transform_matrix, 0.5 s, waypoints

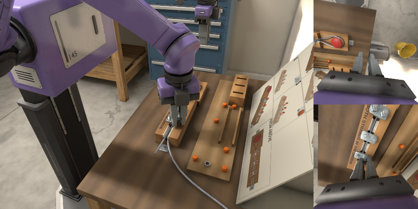R 456 -69 58, 0 0 -100, 83 56 0, 12. L 424 279 143, 0 0 -100, 1 100 0, 20. Base. Camera 623 -520 472, -36 71 -60, 91 42 -5
right matrix: -0.562 0.827 0.000 0.456 0.827 0.562 0.004 -0.069 0.003 0.002 -1.000 0.058; gripper: 0.012
left matrix: -1.000 0.012 0.002 0.424 0.012 1.000 0.000 0.279 -0.002 0.000 -1.000 0.143; gripper: 0.020
base: 0.000 0.000 0.000

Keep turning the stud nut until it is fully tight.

right matrix: -0.627 0.779 -0.001 0.456 0.779 0.627 0.004 -0.068 0.004 0.002 -1.000 0.058; gripper: 0.027
